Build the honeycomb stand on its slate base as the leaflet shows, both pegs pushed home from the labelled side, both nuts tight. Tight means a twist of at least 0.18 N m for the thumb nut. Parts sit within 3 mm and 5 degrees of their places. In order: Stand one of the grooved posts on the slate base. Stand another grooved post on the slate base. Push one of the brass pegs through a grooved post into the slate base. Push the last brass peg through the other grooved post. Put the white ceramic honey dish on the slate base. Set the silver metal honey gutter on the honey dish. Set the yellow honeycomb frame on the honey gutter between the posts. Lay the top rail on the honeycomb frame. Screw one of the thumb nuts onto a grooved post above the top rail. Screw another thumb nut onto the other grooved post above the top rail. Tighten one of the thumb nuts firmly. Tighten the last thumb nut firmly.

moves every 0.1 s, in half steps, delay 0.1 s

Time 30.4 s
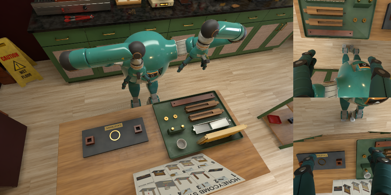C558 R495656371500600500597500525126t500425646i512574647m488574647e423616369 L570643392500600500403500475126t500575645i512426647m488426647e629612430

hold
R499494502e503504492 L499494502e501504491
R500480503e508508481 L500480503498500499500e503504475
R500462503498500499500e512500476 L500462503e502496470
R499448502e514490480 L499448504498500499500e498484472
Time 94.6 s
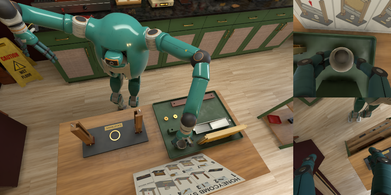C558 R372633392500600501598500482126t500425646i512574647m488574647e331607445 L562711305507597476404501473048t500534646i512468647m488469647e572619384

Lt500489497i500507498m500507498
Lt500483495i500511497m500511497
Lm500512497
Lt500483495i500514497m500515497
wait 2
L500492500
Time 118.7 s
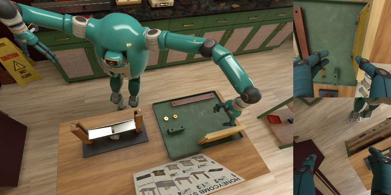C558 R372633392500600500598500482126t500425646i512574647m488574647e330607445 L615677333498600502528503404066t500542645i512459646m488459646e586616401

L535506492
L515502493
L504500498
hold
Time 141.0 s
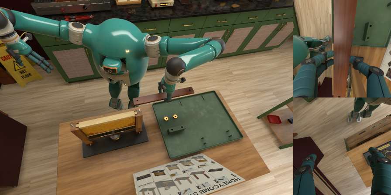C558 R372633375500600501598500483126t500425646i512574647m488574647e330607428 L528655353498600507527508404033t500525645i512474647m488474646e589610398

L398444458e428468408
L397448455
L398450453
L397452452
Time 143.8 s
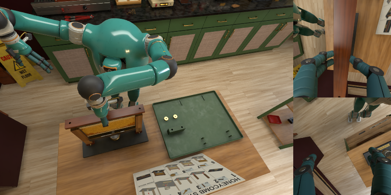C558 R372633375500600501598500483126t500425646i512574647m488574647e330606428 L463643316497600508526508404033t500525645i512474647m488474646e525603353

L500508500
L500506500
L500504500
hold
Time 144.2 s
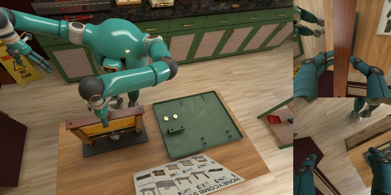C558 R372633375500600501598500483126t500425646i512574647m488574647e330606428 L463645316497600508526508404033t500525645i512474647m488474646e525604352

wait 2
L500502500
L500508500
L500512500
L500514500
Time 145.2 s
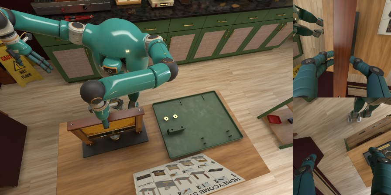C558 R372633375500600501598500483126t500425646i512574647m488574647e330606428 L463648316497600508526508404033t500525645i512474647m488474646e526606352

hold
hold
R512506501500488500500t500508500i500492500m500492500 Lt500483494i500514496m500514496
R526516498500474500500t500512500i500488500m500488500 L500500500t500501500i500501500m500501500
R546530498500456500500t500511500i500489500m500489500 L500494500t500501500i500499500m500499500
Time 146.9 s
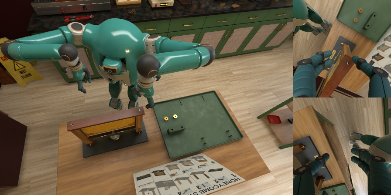C558 R425667374501600502494498600052t500460646i512530647m488530647e351621387 L505641336497600504568505427050t500534645i512467647m488467647e566601371

R534522500500466500500t500503499i500496499m500496499 L587576526500466497500
R517510500498484499500t500512497i500488497m500488497 L583588521500466497500
Rt500504499i500497499m500497499 L583592521500464497500
Rt500514497i500492498m500492498 L581594520498464499500
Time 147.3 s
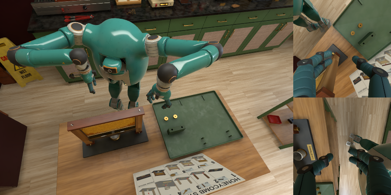C558 R432671374501600502472499596033t500472644i512522645m488522645e358624381 L524658342498600503585503447050t500534645i512467647m488467647e582608385

Rt500499501i500505501m500505501 L579596519498464499500
L577598519498464499500
Ri500506502m500506502 L574600520498464499500
Rm500503501 L569602519498466499500
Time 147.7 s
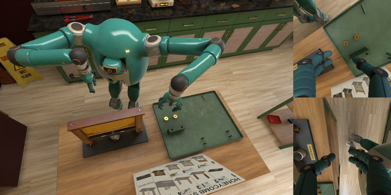C558 R432671374501600501473499596034t500474645i512525646m488525646e358625381 L541679346498600501596502472050t500534645i512467647m488467647e591613400

L566602517498466499500
L560594515498468499500
L553582515498472499500
L538562512498480499500
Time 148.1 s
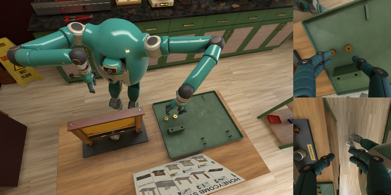C558 R432671374501600502473499596037t500472645i512527647m488526647e358625381 L555700350499600500600501495050t500534645i512467647m488467647e594615408

L525540506497486500500
L513518502
hold
hold
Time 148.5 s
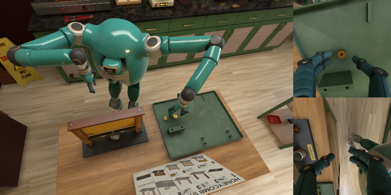C558 R432671374501600501473499596037t500472645i512527647m488526647e358625381 L560707351498600499600502504050t500534645i512467647m488467647e595615410

hold
L498508499501498498500t500496500i500505500m500504500
L498516499t500495500m500505500
L500524497i500505500m500505500
L501528498t500496499i500503499m500503499
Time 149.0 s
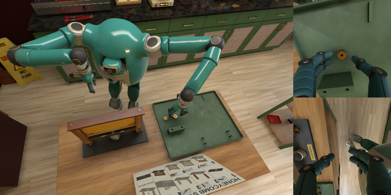C558 R432671374501600502473499596037t500472645i512527647m488526647e358625381 L559709351499600500600501505044t500531645i512470647m488470647e594616408

L500524500t500488497i500510498m500509498
L500516500t500497499i500503499m500503499
L500508500t500502501i500499501m500499501
Li500496501
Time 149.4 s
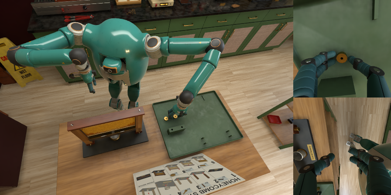C558 R432671374501600502473499596037t500472645i512527647m488526647e358625381 L559713351499600500600501505029t500523644i512477646m488477645e594617406

hold
hold
Lt500496500i500505500m500505500
Li500505500
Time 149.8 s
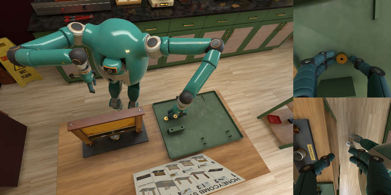C558 R432671374501600502473499596037t500472645i512527647m488526647e358625381 L559714351499600500600501505037t500528645i512473647m488473647e594617406

Lt500495500i500505500m500505500
Lt500496500i500505500m500505500
Lt500496500i500505500m500505500
Lt500496500i500505500m500505500
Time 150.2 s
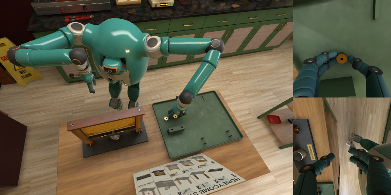C558 R432671374501600502473499596037t500472645i512527647m488526647e358625381 L559714351499600500600501505025t500522645i512480647m488480647e594617406

Lt500496500i500505500m500505500
Lt500501500i500501500m500506500
Lt500489496i500509497m500509497
Lt500477489i500518492m500517492
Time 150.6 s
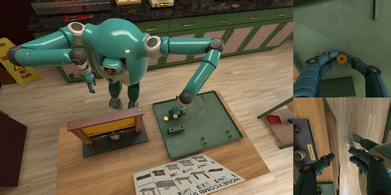C558 R432671374501600502473499596037t500472645i512527647m488526647e358625381 L559714351499600500600501505021t500521646i512482647m488484647e594617406

Lt500468483i500524489m500523488
hold
Lm500523489
Li500524489
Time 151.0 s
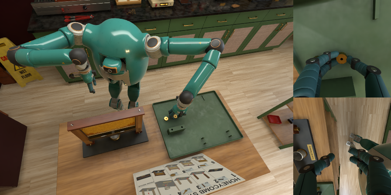C558 R432671374501600502473499596037t500472645i512527647m488526647e358625381 L559714351499600500600501505016t500518644i512484646m488485646e594617406

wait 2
L500492500
L500482500
L500466497
L495456494
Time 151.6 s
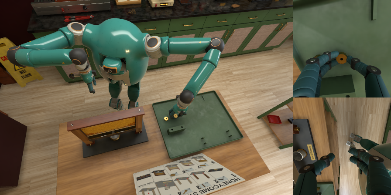C558 R432671374501600502473499596037t500472645i512527647m488526647e358625381 L559711351499600500600501505016t500518644i512484646m488485646e594617407

L488448482
L480446466
L470450449
L460454435
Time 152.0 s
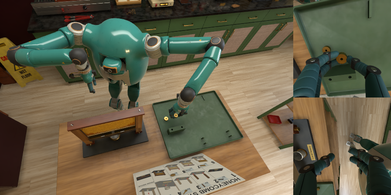C558 R432671374501600501473499596037t500472645i512527647m488526647e358624381 L556700345499600499600501505016t500518644i512484646m488485646e594615407

L456456427e473500430
Re500502500 L457456426e469494429
L458458431
L464474443
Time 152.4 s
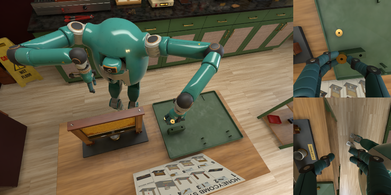C558 R432671374501600502473499596037t500472645i512527647m488526647e358624382 L547691330499600500600501505016t500518644i512484646m488485646e589615393

L473470454
L482482473
L492492487
L498498496
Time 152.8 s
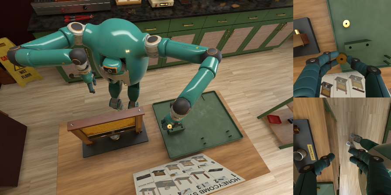C558 R432671374501600501473499596037t500472645i512527647m488526647e358625381 L542686322499600500600501505016t500518644i512484646m488485646e584615384

hold
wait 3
L502502501
hold
hold
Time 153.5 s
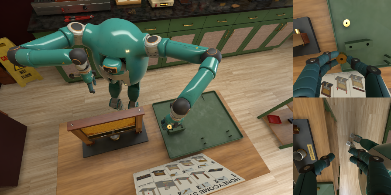C558 R432671374501600502473499596037t500472645i512527647m488526647e358625381 L542686322499600500600501505016t500518644i512484646m488485646e584616384

hold
B500501504
B499503515
B498506530
B496510545
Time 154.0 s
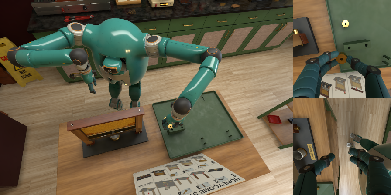C558 R433671373501600502471499596037t500472645i512527647m488527647e360625379 L544686323499600500600501507016t500518644i512484646m488485646e585616386

B495512558
B495514567
B495515571
B495515570
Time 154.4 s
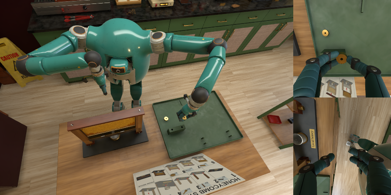C558 R450671371500600502456499590037t500472645i512527647m488527647e377625365 L568686339499600499597501523016t500518644i512484646m488485646e598616408

B495514566
B495512559
B496510548
B497507533
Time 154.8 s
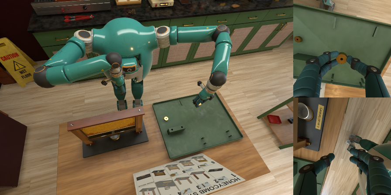C558 R472671371500600502439499579037t500472645i512527647m488527647e401625351 L594686364499600499591501541016t500518644i512484646m488485646e610616437

B499503517
Lt500471485m500524488
L497500498501500498500
hold
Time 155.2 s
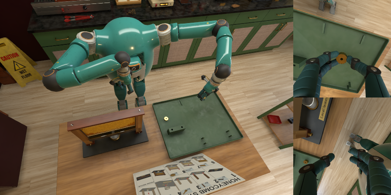C558 R479671372500600502434499575037t500472645i512527647m488527647e409625347 L601686373499600499588501547016t500518644i512484646m488485646e612616447

hold
R504500501
R513506495 L500500500
R529512491500502500500
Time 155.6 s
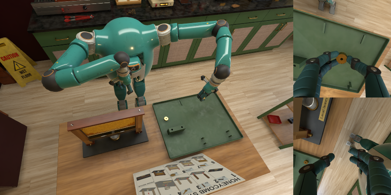C558 R478671372500600502434499575037t500472645i512527647m488527647e409625347 L600687372500600499588500547016t500518644i512484646m488485646e612616446

R551522482500504500500
R573530476500506500500
R594538470500506500500
R603542467498508499500
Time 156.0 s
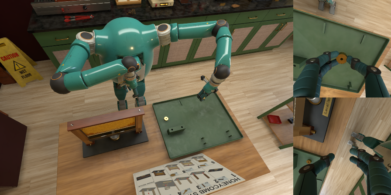C558 R489675369500600502436498577037t500472645i512527647m488527647e418628346 L600687372500600500588500547016t500518644i512484646m488485646e612616446

R607546465498508499500
R606548464498508499500
R604550463498508499500
R601554461498508499500
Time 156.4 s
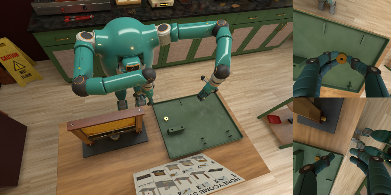C558 R511685361500600502441498581037t500472645i512527647m488527647e438633348 L600687372500600500588500547016t500518644i512484646m488485646e612616446

R597562458498506499500e589524533
R593564458500506497500
R584560461500506497500
R570554466498506499500
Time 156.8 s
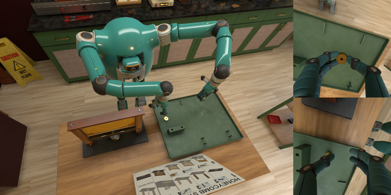C558 R532697353500600503445497584037t500472645i512527647m488527647e458639355 L600687372500600500588500547016t500518644i512484646m488485646e612616446

R552540475497506498500
R534526482
R517512490
hold
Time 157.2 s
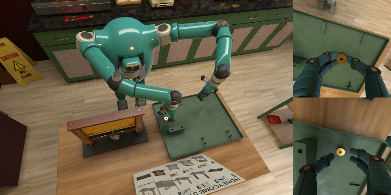C558 R544706347500600502448498586037t500472645i512527647m488527647e472644364 L600687372500600499588500547016t500518644i512484646m488485646e612616446

hold
hold
R498508499
R500514497
